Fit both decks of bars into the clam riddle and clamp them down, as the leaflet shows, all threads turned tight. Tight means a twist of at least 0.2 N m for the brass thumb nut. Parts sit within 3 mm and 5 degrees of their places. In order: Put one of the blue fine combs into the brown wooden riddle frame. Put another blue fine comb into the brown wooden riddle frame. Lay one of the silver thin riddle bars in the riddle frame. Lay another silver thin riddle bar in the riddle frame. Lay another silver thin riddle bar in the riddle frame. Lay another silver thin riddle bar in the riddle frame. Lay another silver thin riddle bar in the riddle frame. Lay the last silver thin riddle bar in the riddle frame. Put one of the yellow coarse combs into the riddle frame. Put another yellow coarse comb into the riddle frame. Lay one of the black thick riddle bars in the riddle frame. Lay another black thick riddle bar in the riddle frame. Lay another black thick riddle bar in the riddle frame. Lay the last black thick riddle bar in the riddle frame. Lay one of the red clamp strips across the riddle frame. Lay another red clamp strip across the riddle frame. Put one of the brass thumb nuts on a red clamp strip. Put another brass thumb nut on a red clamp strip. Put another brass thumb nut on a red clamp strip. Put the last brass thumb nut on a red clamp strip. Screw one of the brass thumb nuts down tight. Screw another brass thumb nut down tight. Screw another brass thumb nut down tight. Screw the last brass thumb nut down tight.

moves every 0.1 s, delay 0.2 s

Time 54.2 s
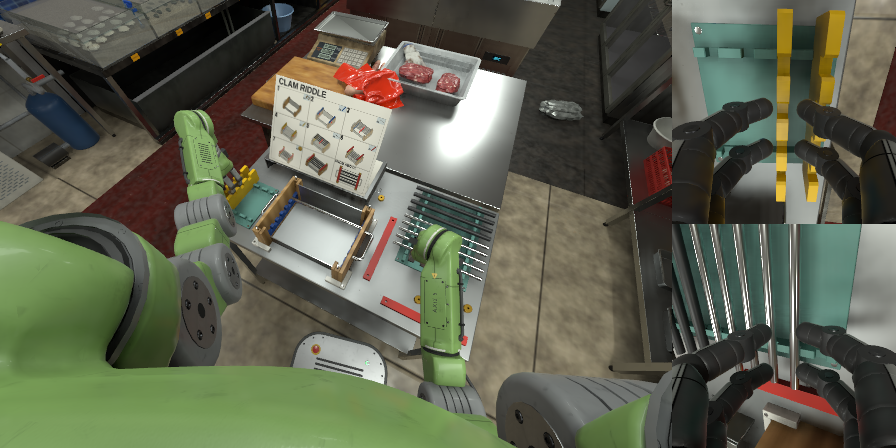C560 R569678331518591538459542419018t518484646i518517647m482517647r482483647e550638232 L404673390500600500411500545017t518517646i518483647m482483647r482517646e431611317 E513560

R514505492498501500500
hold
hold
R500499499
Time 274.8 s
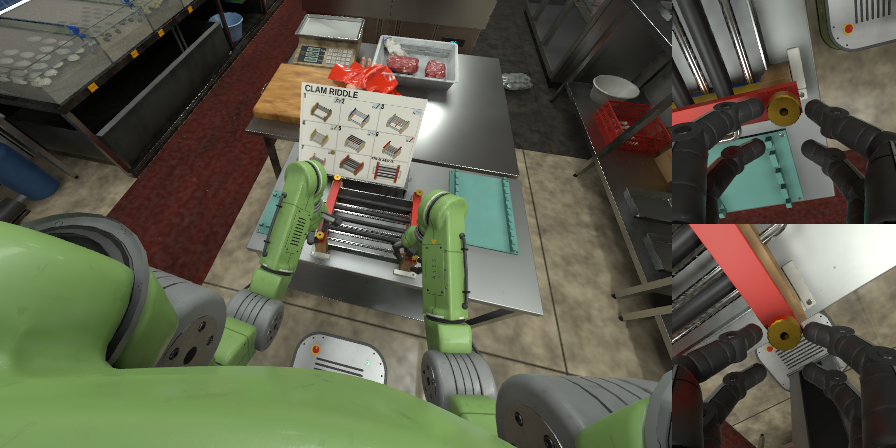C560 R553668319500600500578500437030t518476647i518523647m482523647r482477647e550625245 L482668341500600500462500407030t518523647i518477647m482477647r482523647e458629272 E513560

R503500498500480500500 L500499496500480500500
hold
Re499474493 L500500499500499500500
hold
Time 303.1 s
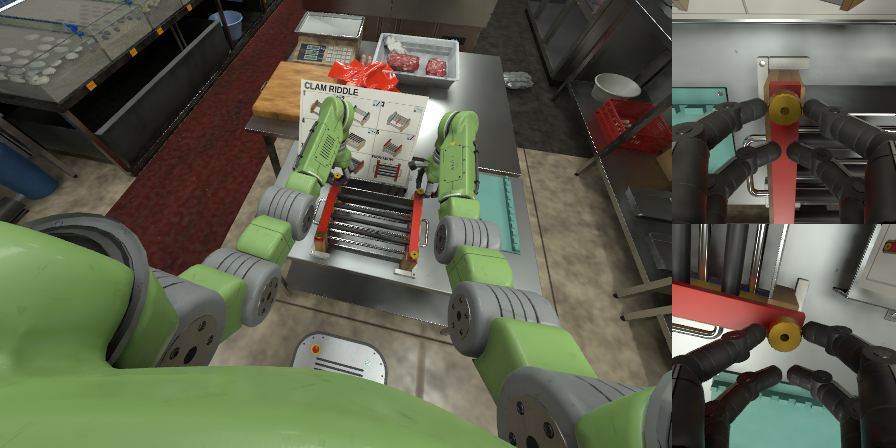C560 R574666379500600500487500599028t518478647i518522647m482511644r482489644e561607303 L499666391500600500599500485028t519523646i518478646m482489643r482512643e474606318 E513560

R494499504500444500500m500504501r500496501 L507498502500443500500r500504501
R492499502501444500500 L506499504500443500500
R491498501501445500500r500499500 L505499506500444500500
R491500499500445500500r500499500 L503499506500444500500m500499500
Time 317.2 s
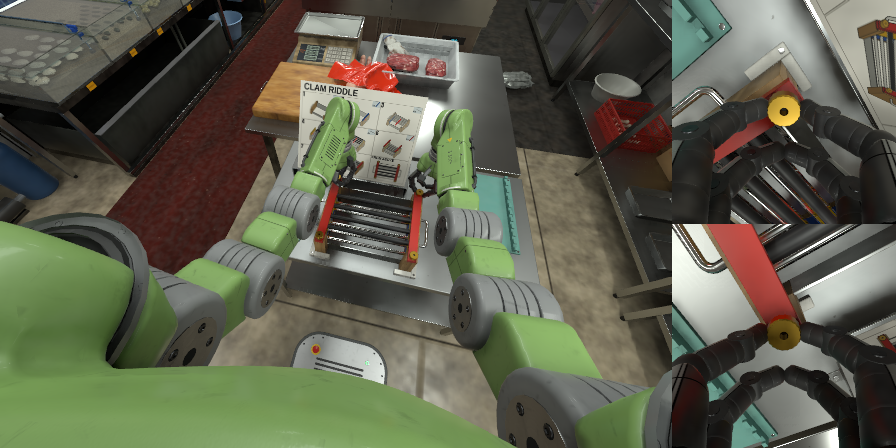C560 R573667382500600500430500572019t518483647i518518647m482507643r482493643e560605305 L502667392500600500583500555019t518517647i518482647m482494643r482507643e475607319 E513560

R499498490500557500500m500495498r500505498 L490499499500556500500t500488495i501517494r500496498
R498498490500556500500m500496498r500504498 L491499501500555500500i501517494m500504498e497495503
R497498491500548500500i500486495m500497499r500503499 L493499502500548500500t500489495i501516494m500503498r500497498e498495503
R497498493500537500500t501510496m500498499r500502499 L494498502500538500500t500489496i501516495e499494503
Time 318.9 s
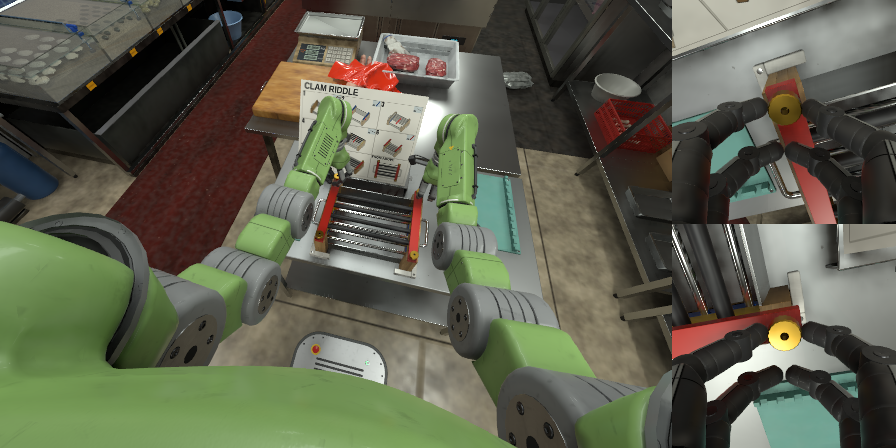C560 R574666378500600500530500596025t518480647i518521647m482509643r482491643e561611301 L498666392500600500589500454025t519521647i518479647m482492643r482509643e474605319 E513560

R497499506500444500500m500508502r500492502 L508499500501444500500m500491502r500508502
R495498505500444500500 L507499501500444500500
R493498504500444500500i500499500m500503501r500497501 L506499503500444500500m500497501r500503501
R492499503500444500500 L506499505500444500500i500501500m500498501
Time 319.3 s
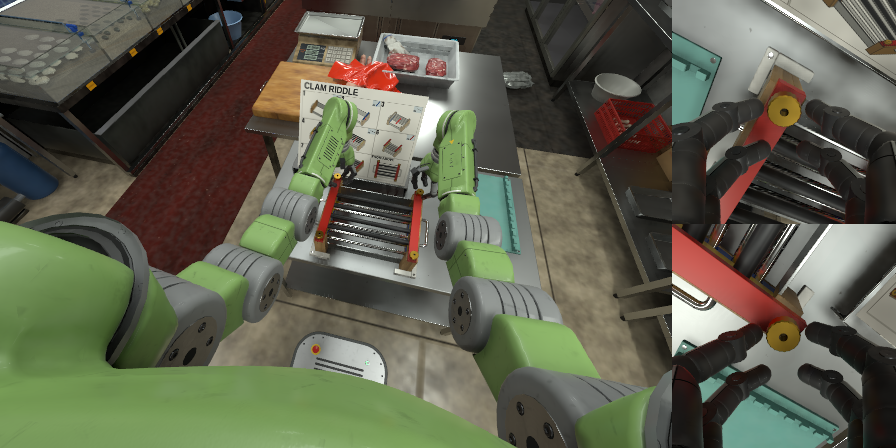C560 R574666381500600500449500586031t518477646i518524647m482520645r482480645e561606304 L501666392500600500594500534031t519523646i518477646m482481645r482520645e475607318 E513560

R492499501500444500500e497488505 L504499506500445500500
R492499500500444500500 L502499506500445500500
R491499497500445500500 L500498507501444500500
R491499495501445500500 L499499507501444500500
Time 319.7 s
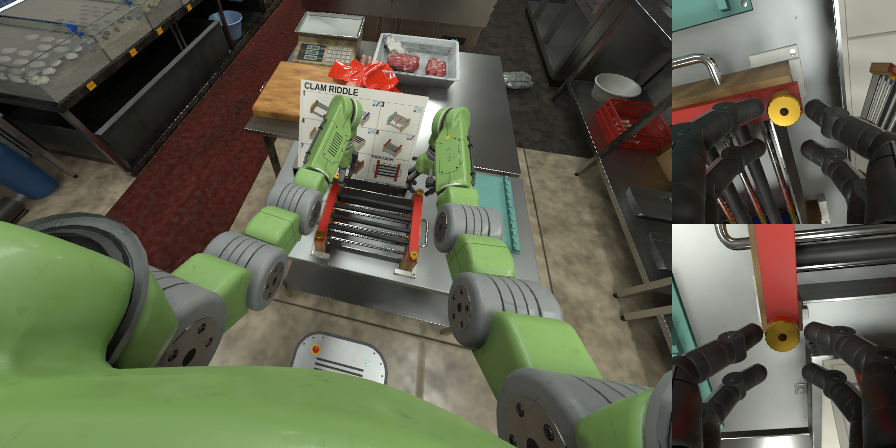C560 R571667383500600500402500519030t518477646i518523646m482522646r482477646e560602306 L504667394500600499538501593030t519523646i518477646m482477646r482522646e477606322 E513560

R492498494501444500500 L497498506501444500500
R493499493500444500500 L495498505500445500500
R494499491500444500500 L494499505500445500500
R496499490500444500500 L493499504500444500500
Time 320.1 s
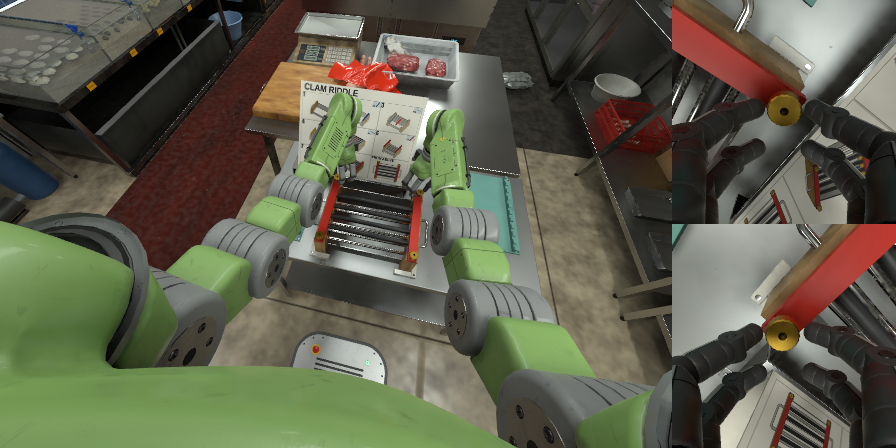C560 R567667382500600500420500440030t518477646i518523646m482522646r482477646e558603305 L504667398500600500456500590030t519523646i518477646m482477646r482522646e478603325 E513560

R498499490500444500500 L491499502501444500500
R499499490500443500500 L491498500501444500500
R501499489500443499500 L491499497500444500500
R503499490500444499500 L491498496500445500500
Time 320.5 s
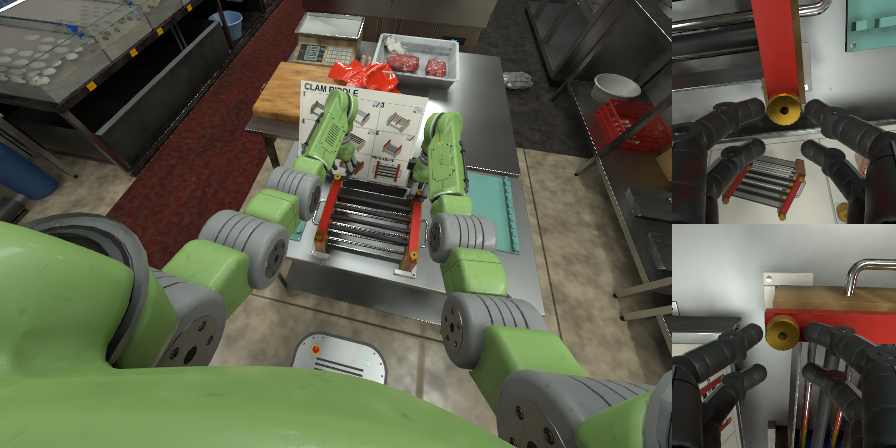C560 R565667379500600500492500400030t518477646i518523646m482522646r482477646e557604301 L501667400500600500404500528030t519523646i518477646m482477646r482522646e477602327 E513560

R505499491500444500500e503492497 L491499494500445500500e498503500
R506499493499444500500 L492499494500445500500e496508496
R508499494500444500500 L494499492500444500500
R508500495500446500500 L495500491500445500500
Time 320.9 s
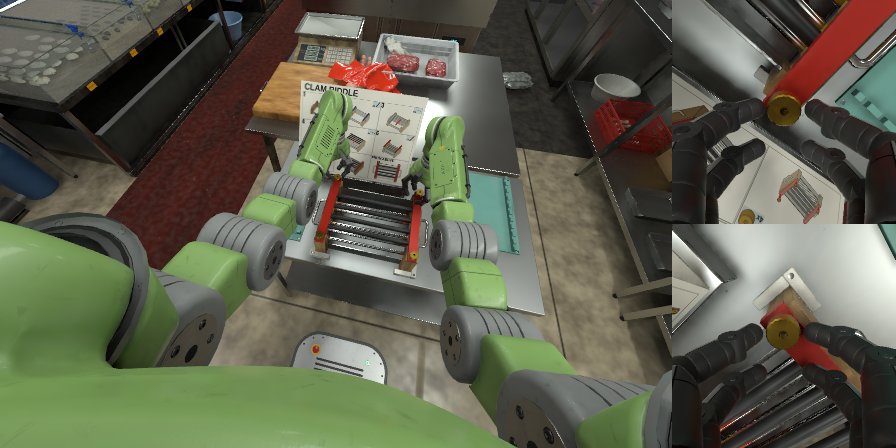C560 R567667375500600500577500436030t518477646i518523646m482522646r482477646e557604298 L497667400500600500421499439030t519523646i518477646m482477646r482522646e474606325 E513560

R507499497500453500500 L497498492500453500500
R505499498500462500500 L498499493500463500500
R503499499500478500500 L499499495500478500500
R501499499500492500500
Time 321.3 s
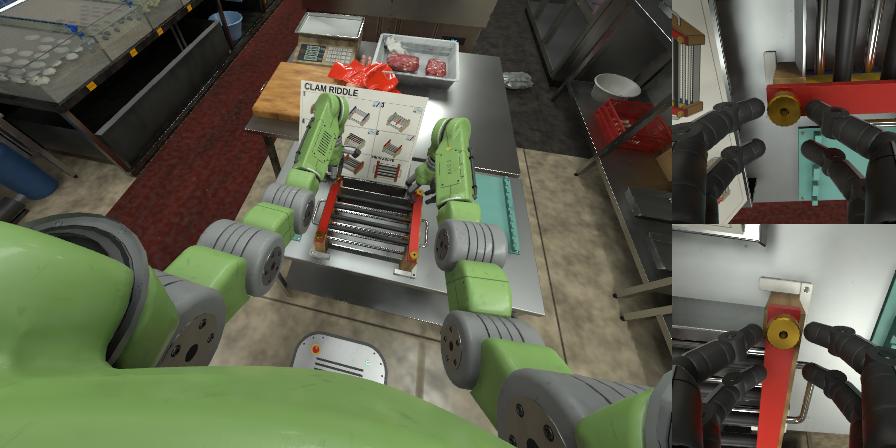C560 R570667374500600500600500499030t518477646i518523646m482522646r482477646e558602297 L495667397500600500477500403030t519523646i518477646m482477646r482522646e473610323 E513560

hold
hold
Rt500501500i500498500m500499500r500501500 Lt500499500i500502500m500502500r500498500
Rt500504500i500495500m500496500r500504500 Lt500496500i500504500m500505500r500496500
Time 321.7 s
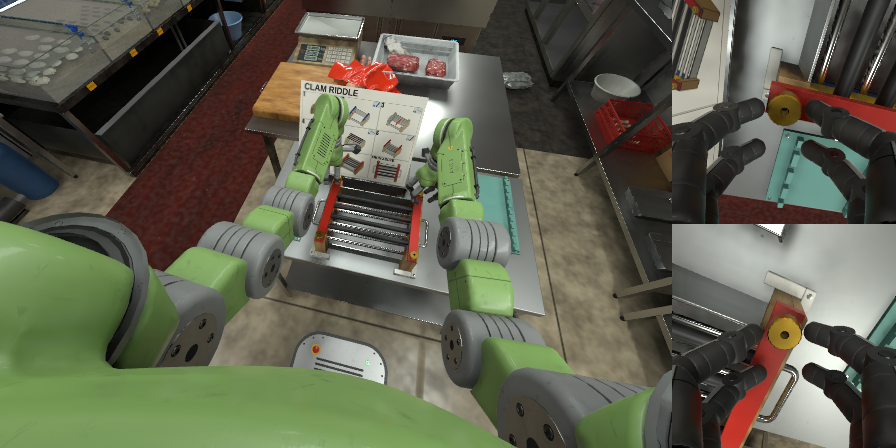C560 R571667374500600500598500519030t518477646i518523646m482522646r482477646e559601297 L495667396500600500497500400030t519523646i518477646m482477646r482522646e473611322 E513560

Li500504500r500496500
Rt500504500i500495500m500496500r500504500 Lt500496500i500504500m500505500r500496500
Rt500504501i500500499m500496501r500504501 Lt500496500i500505500m500505500r500496500
Ri500501500m500496501r500504501 Lt500497499i500505499m500504499r500496499
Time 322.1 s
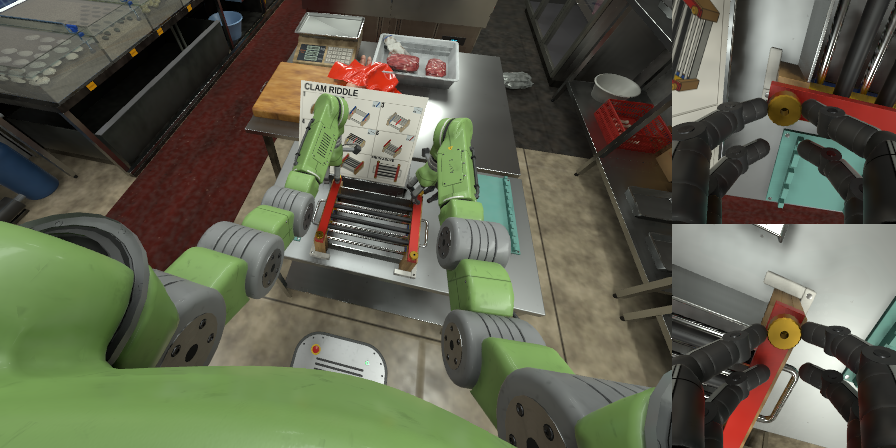C560 R571667374500600500598500519023t518481646i518520647m482519646r482481646e559601297 L495667396500600500497500400023t519520646i518480646m482481646r482519646e473611322 E513560

Rt500503499i500493498m500495498r500505498 Lt500487495i500519492m500517492r500483493
Rt500512494i500477491m500482491r500518491 Lt500478490i500532484m500528485r500471485
R500499499500502500500t500520490i500466484m500473485r500528485 L499499499500501500500t500476488i500534481m500527484r500473484
R498499498500513500500i500469485m500479489r500521489 L500499500501512500500t500476489i500534482m500521489r500479488
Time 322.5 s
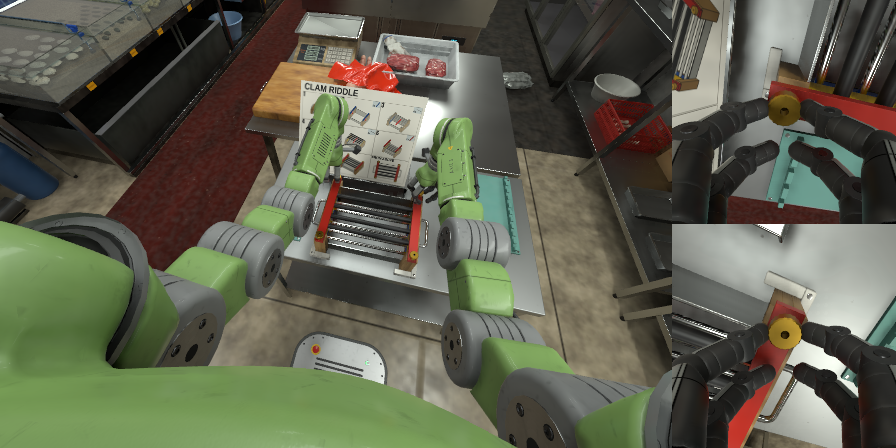C560 R571667374500600500598500519021t518483647i518519646m482513645r482486646e559601297 L495667396500600500496500400019t519517646i518482646m482493642r482507643e473611322 E513560

R495498498500526500500t500521490i500469485 L500499502501526500500t500477490i500532484m500519490r500481490
R493498499500540500500t500520491i500471486m500484492r500516492 L501499504500540500500t500478491i500531485m500518491r500482491
R492499501500550500500i500471487r500515493 L503499506500550500500t500480491i500530485m500517491r500483491
R492498503500555500500i500472487m500485493 L505499505500555500500t500481492i500528487m500515492r500484492
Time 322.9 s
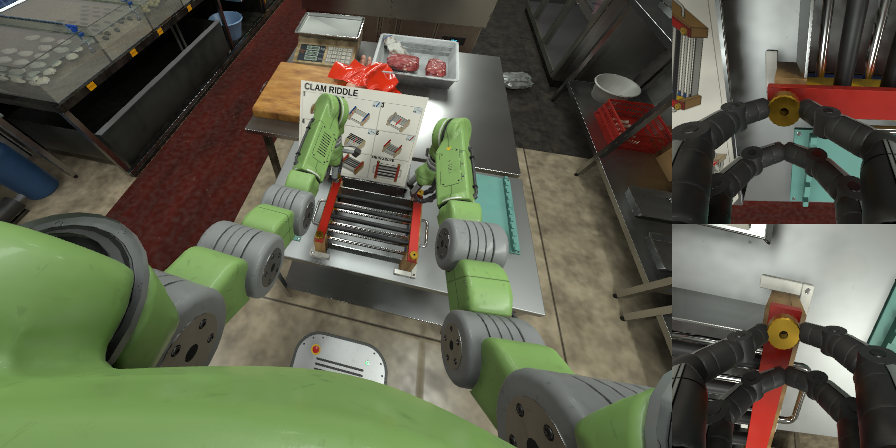C560 R569667374500600500600500491018t518483646i518517646m482505642r482495641e558602297 L495667397500600500470500405018t519517646i518483646m482496642r482506642e473610323 E513560

R493498504500556500500t500519492i500473488m500486493r500514493 L506499504500556500500t499482492i500526488m500513493r500486493
R494499505501557499500t500518492m500487493r500513493 L507499502501556500500t499483493i500525489m500512494r500487494
R496499506501556499500t500517493i500474489m500488494r500512494 L508499501501555500500t500484493i500524489m500511494r500488494
R498498506500556500500i500475489r500511494 L508499499500555500500i500523490m500510495r500489494
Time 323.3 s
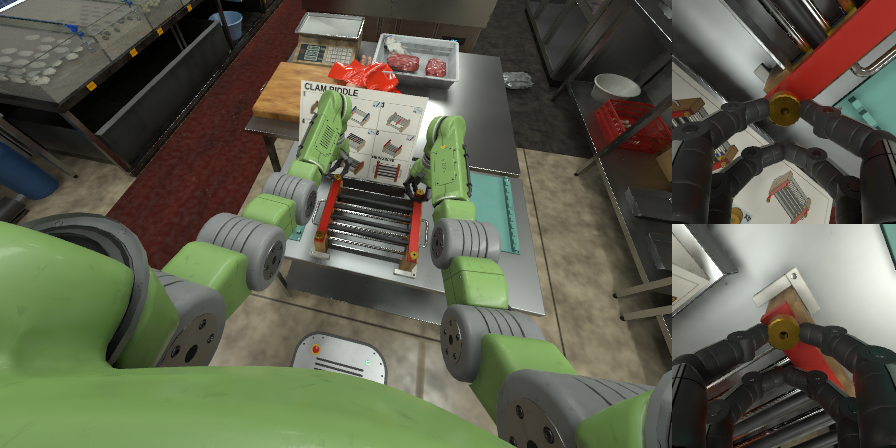C560 R566667376500600499562500421018t518483646i518517646m482505642r482495642e557604299 L498667400500600499410500457018t519517646i518483646m482495642r482506643e475605326 E513560

R499499507500556501500t501517493i500476490m500489495r500511495 L508499497500556500500
R501499507501556500500t501517493i500477490r500510495 L508499495500556500500t499485494r500489495
R503498506501556499500t500516493i500478490m500490495 L507499493500555500500
R505499505500557500500t500515494i500478491m500491496r500509496 L506499492500556499500
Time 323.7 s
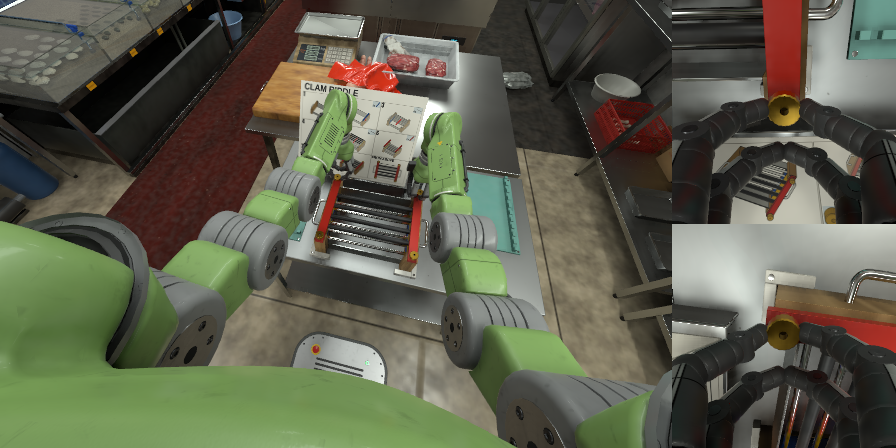C560 R565667380499600499482499402018t518483646i518517647m482506642r482494642e557604302 L502667400500600500407500537018t519517646i518483646m482495642r482506643e477602327 E513560

R506499504500557500500i500479491 L504499491500556499500
R507499502500556500500r500508496 L503498490501556500500t500485494i500522491m500509496r500490495
R508499501500556500500i500480492m500492496 L501499490501556500500
R509498499500556500500t500514494 L499499490500555500500
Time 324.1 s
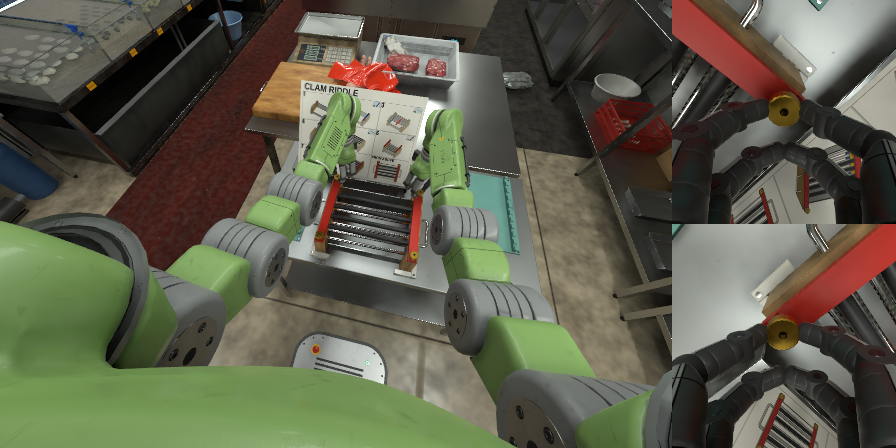C560 R567667383500600500415500448018t518483646i518517647m482506643r482494643e558603305 L504667397500600500465500594018t518517646i518483646m482495642r482506643e478603325 E513560

R509498497501556500500 L498499490500555500500i500522491
R508499495501556500500 L496499490500556500500t500486494
R507499494500556500500 L494499491500556500500m500509496r500491496
R506499492499556500500t501514494i499480492r500507496 L493499492500555500500i500521491
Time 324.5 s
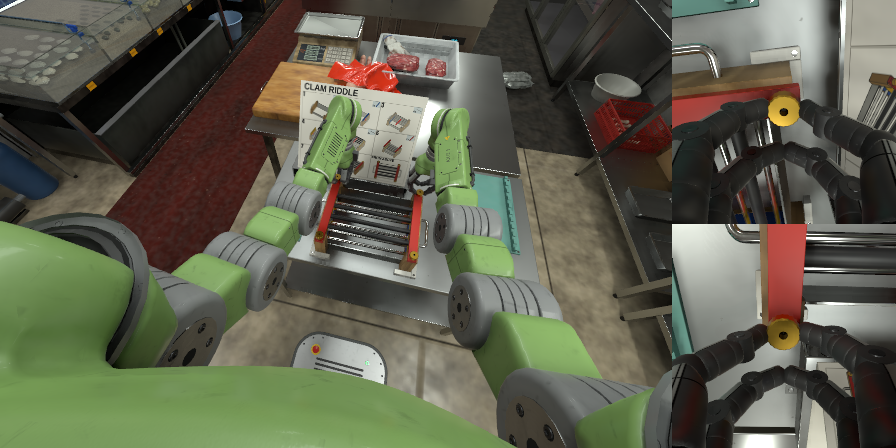C560 R571667383500600501404500529018t518483646i518517647m482506643r482494643e560603306 L504667394500600500546500589018t518517646i518482646m482495642r482506643e477606321 E513560

R505498491500556500500 L492499494500555500500
R503498490500556500500 L491499496500556500500e497499499
R502499489500556500500 L491499497500556500500e497498500
R500499489500556500500 L491499499500556500500e497496502
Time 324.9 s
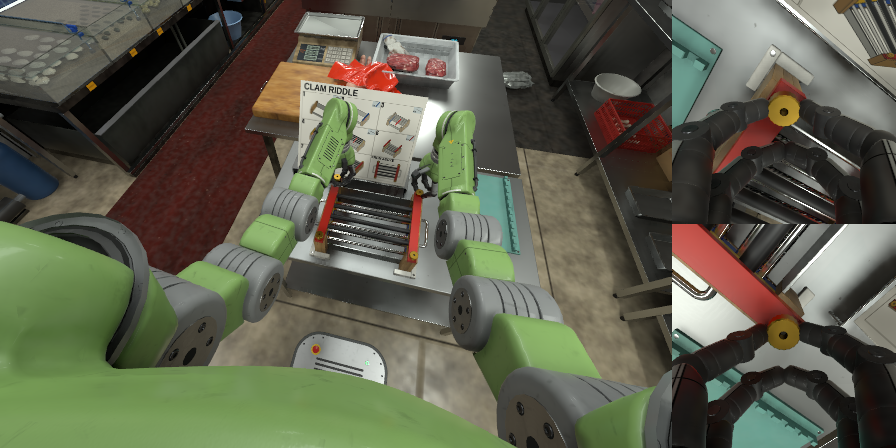C560 R574667381500600500458500591018t518483646i518517647m482506642r482494642e561606304 L501667391500600500597500526019t518517646i518482646m482495643r482506643e475607318 E513560

R498498490500554500500t500514494i499479491r500508496 L491498501500554500500
R497498491500547500500 L493499502500547500500
R496498493500538500500 L495499502500537500500
R497499495500522500500 L497498500500522500500
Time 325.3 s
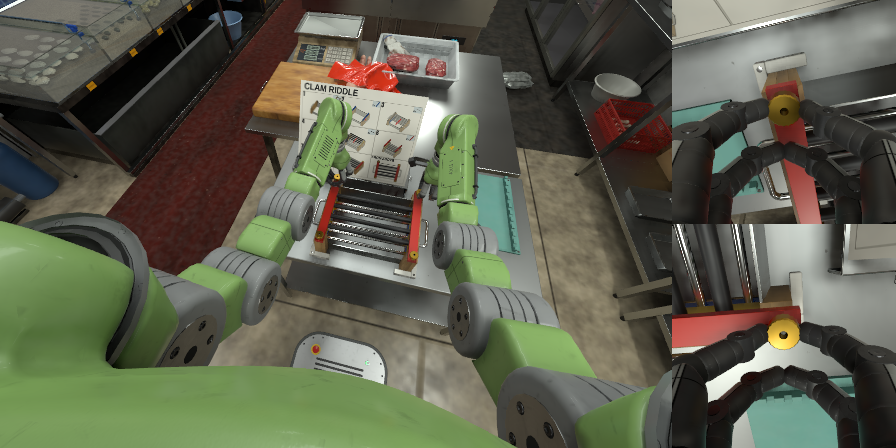C560 R574667377500600500537500593018t518483646i518517647m482506642r482494642e561611301 L497667392500600500585500447019t519517646i518483646m482495643r482506643e473606318 E513560

L498498499
hold
L499499498501500500500
hold
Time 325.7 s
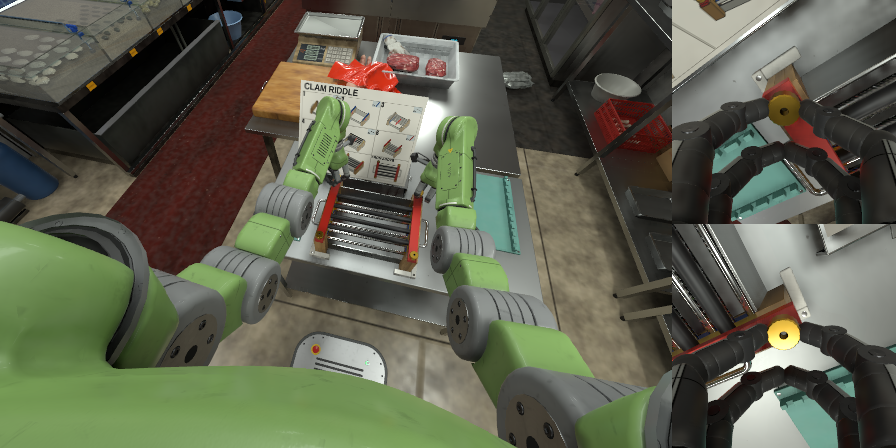C560 R573667376500600500561499579018t518483646i518517647m482506642r482494642e560613299 L496667393500600499568500426019t519517646i518482646m482495643r482506643e473604319 E513560

hold
Rt500512495i499482493m500493497r500507497 L499499498500499500500t500489496i500517494m500506497r500493497
R500498499500497500500t500505499i500493498m500497499r500503499 L500498498500497500500t500496499i500507498m500503499r500497499
R500498500500487500500t500499500i500501500m500501500r500499500 L501499497500488500500t500501500i500499500m500499500r500501500
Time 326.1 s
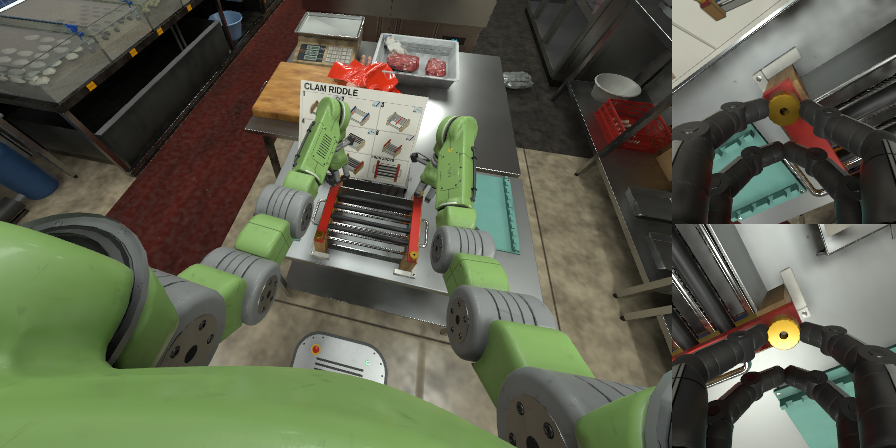C560 R573667376500600500561500580018t518483646i518517647m482506642r482494642e560613299 L496667393500600500568500426019t519517646i518482646m482495643r482506643e473605318 E513560

R501498502500476500500t500499500i500501500m500501500r500499500 L502499496500476500500m500499500r500501500
R502499504500462500500t500498500i500501500m500502500r500498500 L504499495500462500500t500501500i500499500m500498500r500502500
R502499506500451500500t500498500i500501500m500502500r500498500 L507499496500451500500t500502500i500498500m500498500r500502500
R500499507500446500500t500496500i500504500m500506501r500494501 L508499497500446500500t500504500i500496500m500494501r500506501
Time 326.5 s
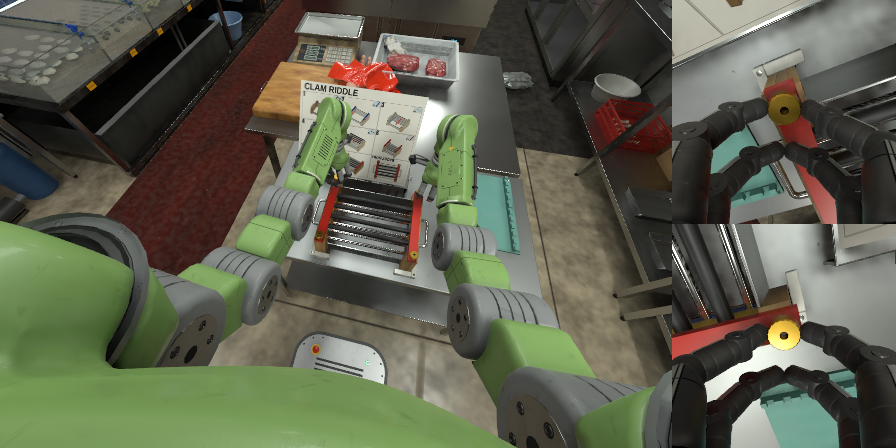C560 R574667377500600500538500593023t518481647i518520647m482507643r482492643e561612300 L497667392500600500584500447023t518519647i518480647m482493643r482508643e473606318 E513560

R498499507500445500500i500503499m500511502r500490502 L508499499500446500500t500505499i500496499m500489502r500510502
R497499506500445500500t500499500m500511503r500489503 L508499500500445500500t500502500i500498500m500488503r500510503
R495499505500445500500m500509503 L507499501500445500500m500491502r500508502
R494498504500445500500r500495502 L506498503501446500500t500499500m500494501r500505501
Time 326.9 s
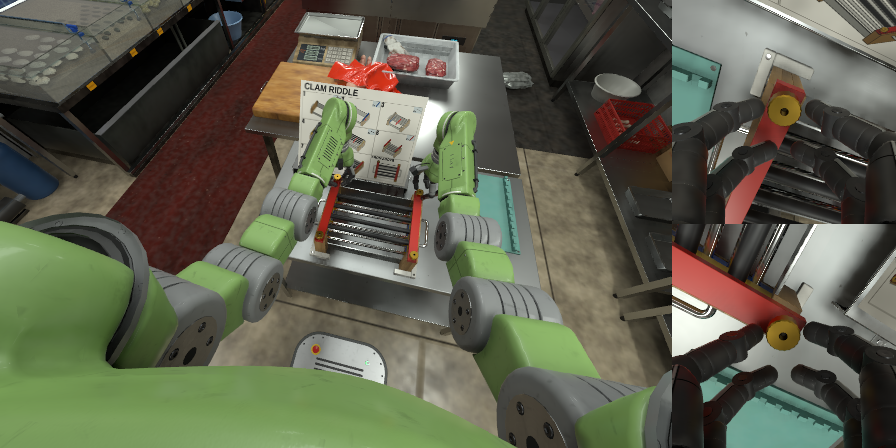C560 R574667381500600500450500587030t518477647i518523647m482517645r482483645e561606304 L501667392500600499594500533032t518524646i518476647m482483645r482517645e475607319 E513560

R492498503500445500500m500503501r500497501 L506499504500445500500i500501500m500497501
R492498501501445500500m500502500 L504499505500445500500r500502500
R492499500501445500500 L502499506500446500500
R491499498500445500500i500499500r500499500 L501499507501445500500
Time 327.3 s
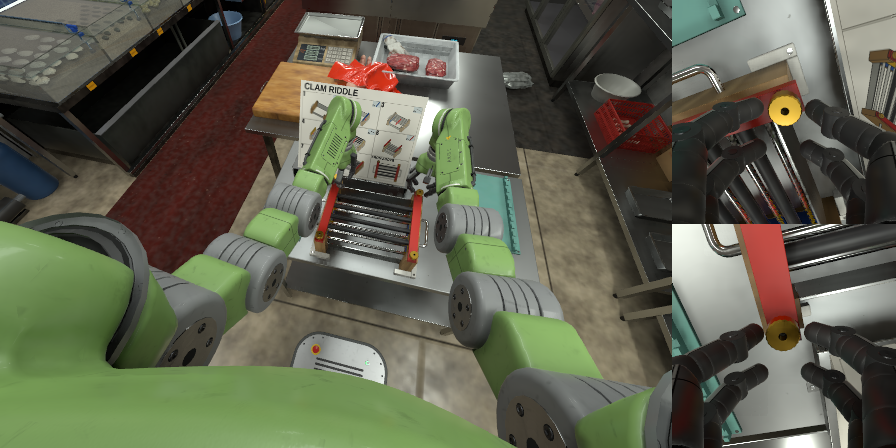C560 R571667383500600500402500522030t518477647i518524646m482522647r482478647e560603306 L504667394500600499540501592030t518523646i518477647m482478647r482522646e477606321 E513560

R491499496500445500500 L499498507501445500500
R492499494500445500500 L497498506500446500500
R493499492500445500500 L496499506500445500500
R494499491500445500500 L494499505501445500500
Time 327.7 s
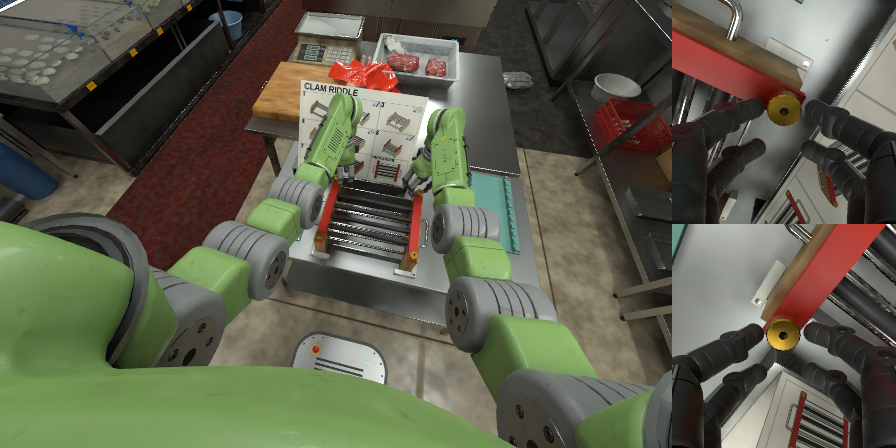C560 R568667383500600500412500452029t518477647i518523646m482523647r482477647e558603306 L504667397500600500469500595030t518523646i518477647m482477647r482523646e478604324 E513560

R495499490500445500500 L493499503501445500500
R497499490500445500500e498498496 L492499502500446500500
R499499490500445500500e499496495 L491498501500446500500
R501499490500445500500e500497495 L491498499500446500500e495502500
